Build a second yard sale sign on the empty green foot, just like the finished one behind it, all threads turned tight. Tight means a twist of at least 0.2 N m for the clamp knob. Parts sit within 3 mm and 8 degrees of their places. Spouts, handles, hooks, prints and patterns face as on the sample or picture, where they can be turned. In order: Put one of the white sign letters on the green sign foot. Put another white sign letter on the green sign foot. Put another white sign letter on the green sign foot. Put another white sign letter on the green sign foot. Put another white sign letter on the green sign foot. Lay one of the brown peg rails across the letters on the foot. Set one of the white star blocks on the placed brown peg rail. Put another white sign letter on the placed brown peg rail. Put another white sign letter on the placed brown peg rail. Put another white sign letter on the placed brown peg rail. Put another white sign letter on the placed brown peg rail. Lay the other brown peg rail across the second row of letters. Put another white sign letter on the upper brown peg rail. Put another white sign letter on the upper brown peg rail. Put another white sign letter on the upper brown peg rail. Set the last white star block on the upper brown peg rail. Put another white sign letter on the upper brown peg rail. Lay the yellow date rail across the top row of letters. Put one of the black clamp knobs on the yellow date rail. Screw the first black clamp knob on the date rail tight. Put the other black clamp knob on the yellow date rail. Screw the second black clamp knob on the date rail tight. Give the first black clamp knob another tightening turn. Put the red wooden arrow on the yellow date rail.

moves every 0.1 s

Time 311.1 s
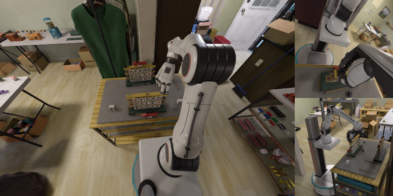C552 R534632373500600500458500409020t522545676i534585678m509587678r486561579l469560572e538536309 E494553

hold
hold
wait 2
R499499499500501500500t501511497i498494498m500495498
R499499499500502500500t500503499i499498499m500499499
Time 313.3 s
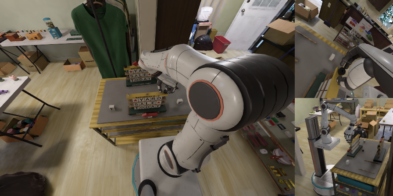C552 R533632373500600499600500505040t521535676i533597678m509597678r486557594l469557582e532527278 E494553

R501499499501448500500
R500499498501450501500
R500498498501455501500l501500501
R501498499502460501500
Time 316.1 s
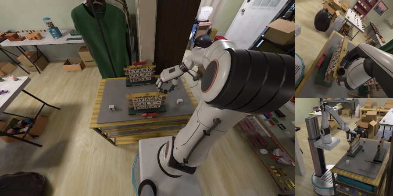C552 R533632373500600501400500505040t521535676i533597678m509597678r486557594l470556584e540528285 E494553

hold
R500500499
hold
Rt500501500i500499500m500499500
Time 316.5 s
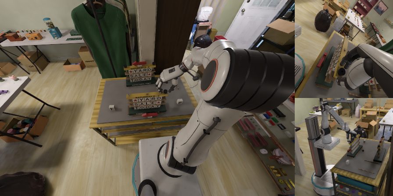C552 R533632373500600500400500505040t521535676i533597678m509597678r486557594l470556584e541528286 E494553

R501500499500501500500t500507500i500494500m500493500
R501500499500502500500t500512500i500489500m500488500
R500499499500502500500t500511500i500489500m500488500
R500499499500503500500m500498500
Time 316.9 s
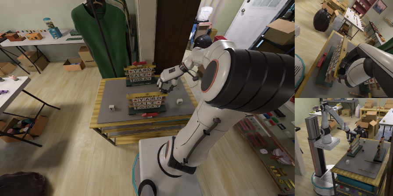C552 R533632373500600500400500508023t521543677i534588678m509587679r486557594l470556584e541528286 E494553

R500500499500503500500t501503498i500502499r500500499l500500499
R500500498500503500500t501510496i499500498m499498497r500500496l500500496
Rt502514495i499497498m499494497l501500496
R499499499500504500500r500500496l501501496
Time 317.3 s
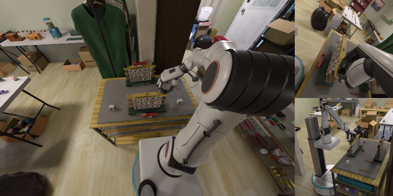C552 R534632373500600500401500512022t521544676i533588677m508588677r486557590l470556581e540528284 E494553

R499499499500519500500t502514497i499494499m500494498r500500496l501501496
R499498499500538500500r500500496
R499498499501544499500r500501496l500501497
R499498499501543499500r500501496l500501497
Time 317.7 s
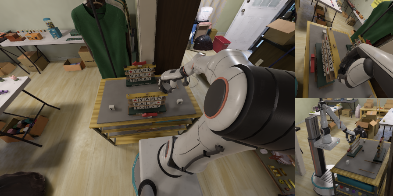C552 R533632373500600499420501560022t521545676i533588677m509587677r486557586l470557577e536526271 E494553

R500498499502539500500r500501496l500501497
R500498499502532500500r499501496l500501497
R500499499501526499500
R500499499501523499500t501513496r499502498l500501498
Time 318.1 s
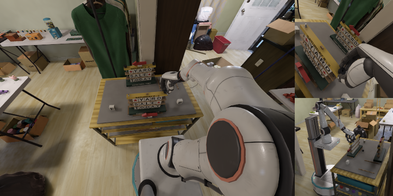C552 R533632373499600499456501590021t521545676i533588677m509588677r486558581l469559573e532527256 E494553

R500499499501523499500
R500499499501521499500
R499498500501518499500r500502498
R499498500500517499500
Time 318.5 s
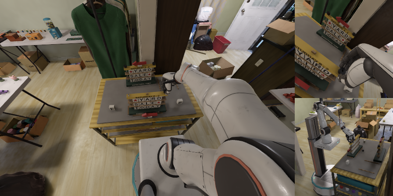C552 R533632373499600500485500599022t521545676i533588677m509588677r486560580l469559572e533529248 E494553

R500498500500516499500
R500499500500516499500
R499498500500516499500
R499498500500516499500
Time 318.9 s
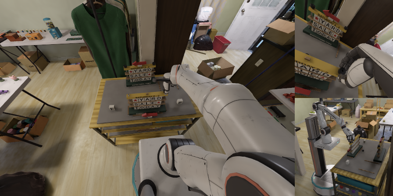C552 R533633373499600499510501599022t521545676i533588677m509588677r486561579l469559572e535530245 E494553

R499499500500517499500
R499499499500517499500
R499499499500517500500
R500499500500518500500
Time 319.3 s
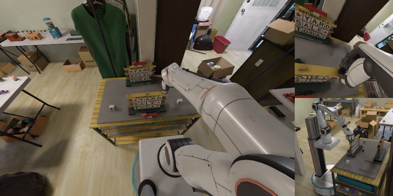C552 R533633373499600500533500595022t521546676i533589678m509589678r486561579l469559572e538529245 E494553

R500499500499520499500
R499499500499526499500
R500499500499533499500
R500499499499539499500
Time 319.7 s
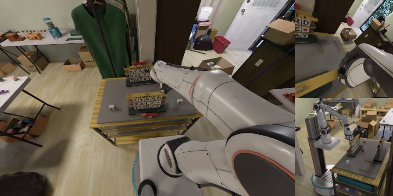C552 R533632373499600501567500574022t521545676i533589678m509588677r486561579l469559572e539528253 E494553

R500499500499545499500
R500499500499549499500
R501500500498551499500i499491498m500492498
R501500499498551500500
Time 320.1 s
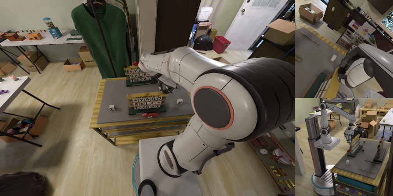C552 R534632373500600502600500502021t522545676i533588678m509587678r486561579l469559572e533527275 E494553

R501499499498551500500
R501500499498551500500
R501500499499550501500
R501500498499551501500t500515496i499493498
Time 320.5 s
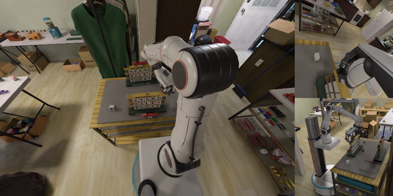C552 R534632373500600501572501431021t522544676i533587678m509586678r486561579l469559572e528531296 E494553

R501500498499550501500
R500500498499549501500
R500500498500550501500
R501500498500549501500
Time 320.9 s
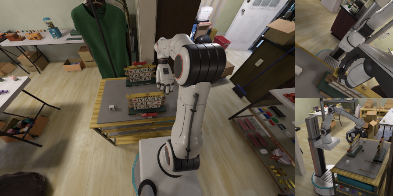C552 R533632373501600500504500400021t521544676i534587678m509586678r486561579l469559572e532536308 E494553

R501500498500550501500
R500500498500540501500
R500500498501520502500
hold
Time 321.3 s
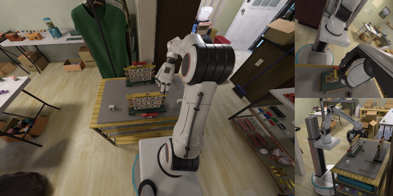C552 R533632373501600499458500409021t521544676i534586678m509586678r486561579l469559572e537536309 E494553

R500500497501499501500
hold
R499500498500500500500t501509498i499497499m500497499
R499500498500501500500t500501500i500499500m500499500
R500500498501501500500t500499500i500501500m500501500
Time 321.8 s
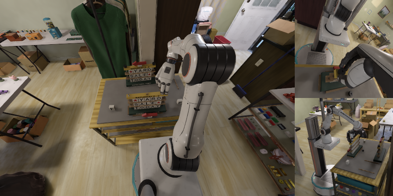C552 R533632373500600499457500410022t521543676i533587678m509586678r486561579l469559572e538536309 E494553

R500500498501501501500t500499500i500502500m500502500
R500500498501502501500t500498500i500503500m500503500
R500500498500502500500t500498500i500503500m500503500
R500499498500492500500t500493500i500508500m500509500r500499502l500499502
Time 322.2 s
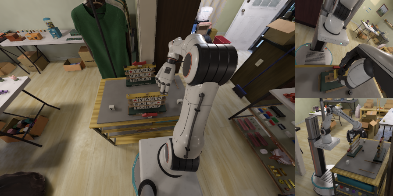C552 R533632373500600500454500411027t521540677i534589678m509589678r486561579l469559572e538536308 E494553

R500499499500470500500t500493500r500497509l501497508
R500500499500453500500t501495500r500499507l500499506
R500500499500449500500t501500500r500499504l500499504
R500499499500448499500r500497505l501498504
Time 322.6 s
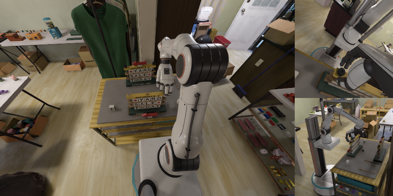C552 R533632373499600500511501401042t521534677i534596678m509597678r486559587l469557579e533536308 E494553

R500499499500447499500t500502500r500497505l502498505
R500499499500447499500
R500499499500448499500r500500503
R500498499500448499500r500501502l500500502
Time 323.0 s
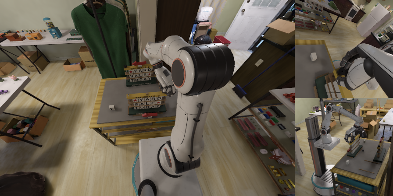C552 R533633373499600500579501438040t521536677i534597678m509597678r486556592l470555583e528531297 E494553

R500498499500448500500r500501502
R500498499501448500500
R500498499501448500500
R500498499501448500500
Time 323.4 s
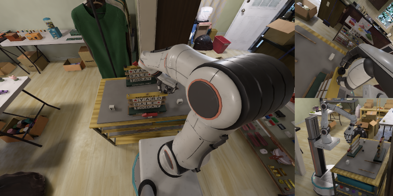C552 R533633373500600499600500503040t521536677i534597678m509597678r486557594l470555585e533527276 E494553

R501499499501448501500
R501499499501450501500
R500498499502458501500
R500498499502463501500
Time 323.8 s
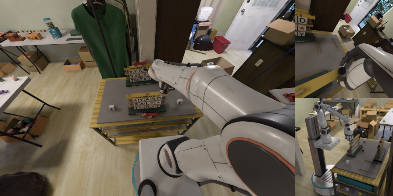C552 R533633373500600498571501571040t521536677i534597678m509597678r486557594l470555585e539528255 E494553

R500498499502468501500
R501498500502476501500
R501499500502482500500
R501499500501483500500
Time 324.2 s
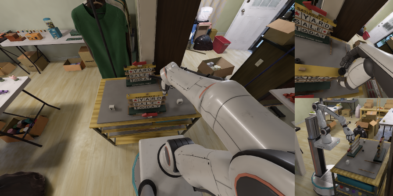C552 R533633373500600499531501595040t521536677i534597678m509597678r486557594l470555585e538529246 E494553

R501499500501483501500
R502498500501484501500
R502499500501484501500
R501499500501484501500
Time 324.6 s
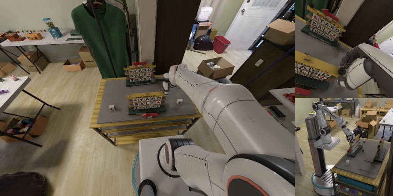C552 R533632373500600500506500600040t521536677i534597678m509597678r486557594l470555585e535530245 E494553

R501499500500484500500
R502499501500484500500
R501500501500484501500
R501501500500484501500
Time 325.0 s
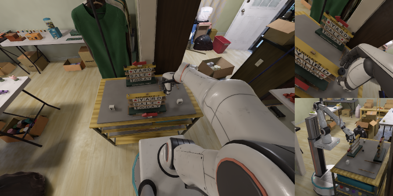C552 R533632373501600500484500599040t521536677i534597678m509597678r486557594l470555585e533529248 E494553

R501500499500483501500
R501499500500480501500
R501500500500476500500
R501500500500475500500
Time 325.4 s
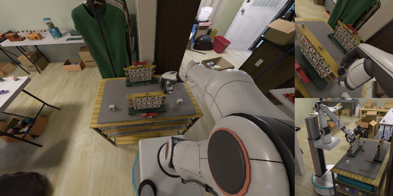C552 R533632373501600500452500588040t521536677i534597678m509597678r486557594l470555585e532527255 E494553

R500500500500474501500
R500501500499468501500
R501501500499461500500
R501501500499456500500
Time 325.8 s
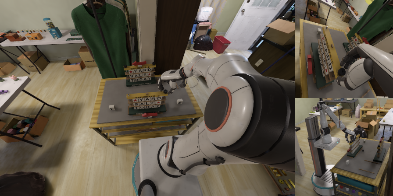C552 R533632373501600501416500555040t521536677i534597678m509597678r486557594l470555585e536526269 E494553

R501501499499452501500
R501501499498460501500
R501501500498481500500
R500501499498495500500
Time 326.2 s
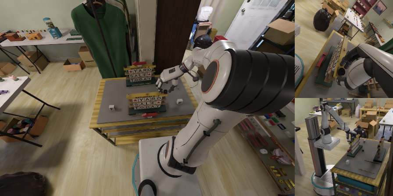C552 R533632373500600502400500506040t521536677i534597678m509597678r486557594l470555585e540528285 E494553

hold
hold
R501500499500502499500t500506500i500495500m500494500
Rt500512500i500490500m500488500
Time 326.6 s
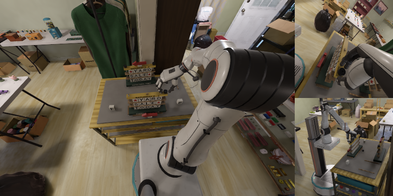C552 R533632373500600500400500506038t521537677i534596678m509596678r486557594l470555585e541528286 E494553

R500499498500502500500t500512500i500489500m500488500
R500499499500503500500m500493500
R500499499500503500500t501503498i500501499m500500498r500500499l500500499
R500499499500503500500t501509497i499500499m499497497r500500496l501501496
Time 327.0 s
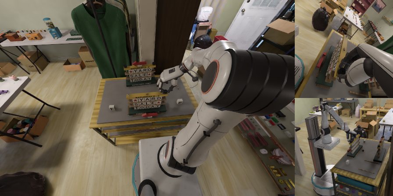C552 R533632373500600500400500510023t521543677i534587678m509588679r486557594l470555585e540528285 E494553

R501499499500503500500t502515495i499497498m499494496
R500499499500506500500r500500496l501501496
R500499499500523500500t501512497i499495499m500493498r500500496l501501496
R500498499500540500500t501510497m500494498r500500496
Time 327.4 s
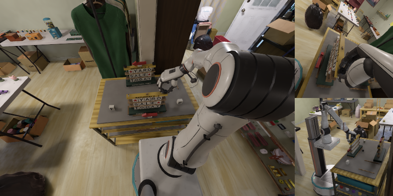C552 R534633373500600499404500527021t522546676i533588677m508588677r486557589l470556580e539527280 E494553

R500498498501544500500t501512497i499495499r500501496l500501497
R500498498501541499500t501513496i499494498m500493497r500501496l500501497
R500498499501536499500t501514496r499501496l500501497
R500498499502530499500r499501496l500501497
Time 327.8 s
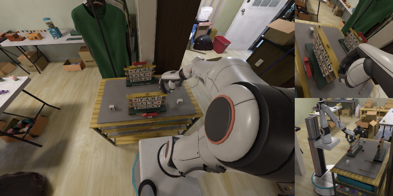C552 R533633373499600498437501578020t521546676i533587677m509588677r486558584l470558576e534527261 E494553

R500498499502525499500m500493498l500501497
R500498499501524499500
R500498499501523499500r500502498l500501498
R500498499501520499500
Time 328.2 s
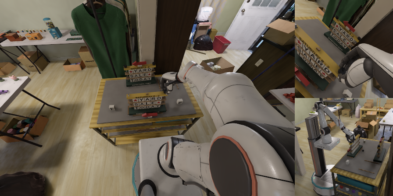C552 R533633373499600499470500595020t521546676i533588677m509588678r486559581l469559573e532528250 E494553

R500498499500517499500
R500498500500516499500i499493498m500492497r499502499
R500498500500516499500
R500498499501516499500
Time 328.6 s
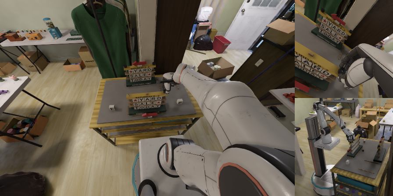C552 R533633373499600499495501600020t521546676i534588677m509588678r485561579l469560572e534529246 E494553

R500498499500517499500
R499498499500517499500
R499498500500517500500
R500498499500517500500
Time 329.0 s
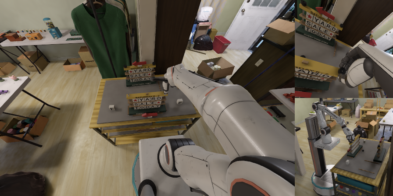C552 R533633373499600500521500598020t521546676i534588677m509588678r485561579l469560572e537530244 E494553

R500498499500517499500
R499498499499517499500
R499499500499521499500
R500499500499528499500
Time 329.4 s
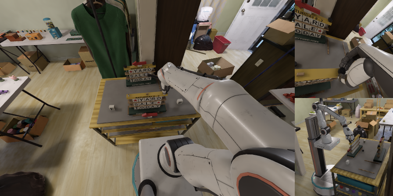C552 R533633373499600500548500588020t521546676i534588677m509588678r485561579l469560572e539529248 E494553

R500498499499534499500
R500499499499541499500
R500499500499546499500
R500499500499550499500
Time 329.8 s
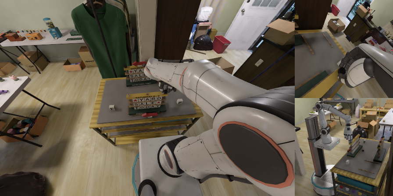C552 R534632373499600501590500544020t522546676i534588677m509588678r485561579l469560572e537526264 E494553

R501499500499550499500
R501499500498550500500
R501499499498550500500
R501499499498550500500
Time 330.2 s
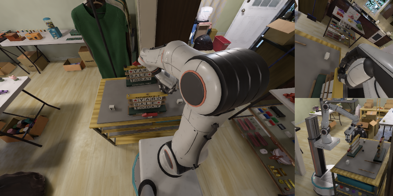C552 R534632373500600501595500469020t522546676i534587677m509587678r485561579l469560572e530529287 E494553

R501499499499550500500
R501499499499551501500
R501499498499550501500
R501499498499550501500
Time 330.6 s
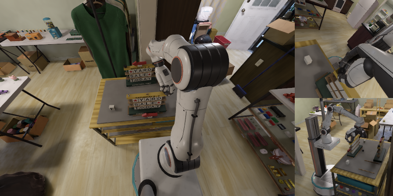C552 R534633373501600501555500416020t522546676i534587677m509587678r485561579l469560572e530534304 E494553

R501499498500550501500
R501499498500551501500
R500499498500550501500
R500499499500537501500
